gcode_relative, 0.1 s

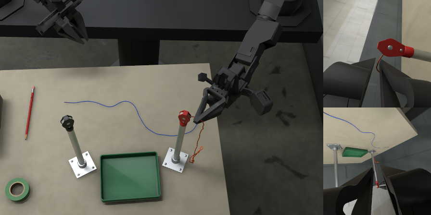R 328 -144 182, 56 68 -48, -79 61 -5, 14. L 621 146 302, 80 -60 1, 3 2 -100, 9. Camera 1031 22 1178, -45 4 -89, 1 100 4

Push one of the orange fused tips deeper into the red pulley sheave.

T2 G91 G1 X-0.4 Y-0.3 Z-0.8
